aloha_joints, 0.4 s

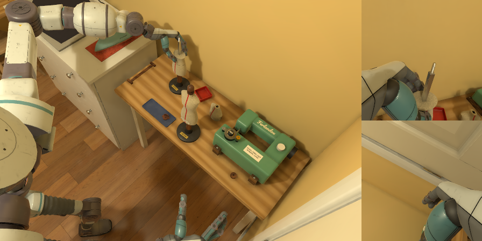R joints 27 17 -9 136 19 -31 95, 641 -81 1022, 50 86 12, 86 -50 1, 119, tips 21 -14 152, 30 130 154, 6 130 155. L joints 101 103 -81 103 -78 26 -137, 636 659 990, 39 -53 -75, -81 -59 -1, 38, tips 22 -27 153, 34 -86 155, 9 -86 154. Torso joints 394. Base. Camera 544 -291 1930, 6 52 -85, 99 -10 0
[1.757, 1.801, -1.417, 1.798, -1.361, 0.445, -2.386, 0.32, 0.022, -0.027, 0.153, 0.034, -0.086, 0.155, 0.009, -0.086, 0.154, 0.463, 0.295, -0.157, 2.368, 0.334, -0.548, 1.653, 1.00, 0.021, -0.014, 0.152, 0.030, 0.130, 0.154, 0.006, 0.130, 0.155, 0.394, 0.000, 0.000, 0.000]

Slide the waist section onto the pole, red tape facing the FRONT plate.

[1.752, 1.800, -1.419, 1.797, -1.365, 0.440, -2.384, 0.36, 0.022, -0.024, 0.153, 0.034, -0.088, 0.155, 0.009, -0.088, 0.154, 0.463, 0.295, -0.157, 2.368, 0.334, -0.548, 1.653, 1.00, 0.021, -0.014, 0.152, 0.030, 0.130, 0.154, 0.006, 0.130, 0.155, 0.394, 0.000, 0.000, 0.000]
